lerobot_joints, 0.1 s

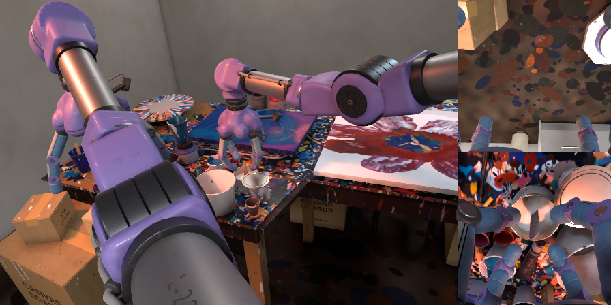R joints 61 7 27 37 -107 -54, 773 -344 100, 0 0 -100, 14 99 0, 57, tips 0 -37 179, 39 0 179, 0 39 179, -39 0 179. L joints 63 -18 51 55 -152 145, 736 53 304, 0 0 -100, -37 -93 0, 195, tips 0 110 179, 110 0 179, 0 -110 179, -110 0 179. Camera 123 236 652, 67 -54 -51, -68 -72 -13
{"right_j1.pos": 60.8, "right_j2.pos": 6.5, "right_j3.pos": 26.9, "right_j4.pos": 36.8, "right_j5.pos": -106.6, "right_j6.pos": -53.7, "right_grip.pos": 29, "right_thumb_x.pos": 0.0, "right_thumb_y.pos": -36.8, "right_thumb_z.pos": 178.9, "right_index_x.pos": 39.1, "right_index_y.pos": 0.0, "right_index_z.pos": 179.1, "right_middle_x.pos": 0.0, "right_middle_y.pos": 39.3, "right_middle_z.pos": 179.0, "right_ring_x.pos": -39.1, "right_ring_y.pos": 0.0, "right_ring_z.pos": 179.1, "left_j1.pos": 62.9, "left_j2.pos": -18.4, "left_j3.pos": 50.7, "left_j4.pos": 54.7, "left_j5.pos": -152.5, "left_j6.pos": 144.5, "left_grip.pos": 100, "left_thumb_x.pos": 0.0, "left_thumb_y.pos": 109.8, "left_thumb_z.pos": 178.8, "left_index_x.pos": 109.9, "left_index_y.pos": 0.0, "left_index_z.pos": 178.8, "left_middle_x.pos": 0.0, "left_middle_y.pos": -109.9, "left_middle_z.pos": 178.8, "left_ring_x.pos": -109.9, "left_ring_y.pos": 0.0, "left_ring_z.pos": 178.8}

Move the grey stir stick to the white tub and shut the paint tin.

{"right_j1.pos": 61.0, "right_j2.pos": 6.5, "right_j3.pos": 25.4, "right_j4.pos": 35.6, "right_j5.pos": -104.3, "right_j6.pos": -54.9, "right_grip.pos": 20, "right_thumb_x.pos": 0.0, "right_thumb_y.pos": -31.8, "right_thumb_z.pos": 178.9, "right_index_x.pos": 28.1, "right_index_y.pos": 0.0, "right_index_z.pos": 179.1, "right_middle_x.pos": 0.0, "right_middle_y.pos": 27.3, "right_middle_z.pos": 179.0, "right_ring_x.pos": -28.1, "right_ring_y.pos": 0.0, "right_ring_z.pos": 179.1, "left_j1.pos": 62.9, "left_j2.pos": -18.4, "left_j3.pos": 50.7, "left_j4.pos": 54.8, "left_j5.pos": -152.5, "left_j6.pos": 144.6, "left_grip.pos": 100, "left_thumb_x.pos": 0.0, "left_thumb_y.pos": 109.8, "left_thumb_z.pos": 178.8, "left_index_x.pos": 109.9, "left_index_y.pos": 0.0, "left_index_z.pos": 178.8, "left_middle_x.pos": 0.0, "left_middle_y.pos": -109.9, "left_middle_z.pos": 178.8, "left_ring_x.pos": -109.9, "left_ring_y.pos": 0.0, "left_ring_z.pos": 178.8}
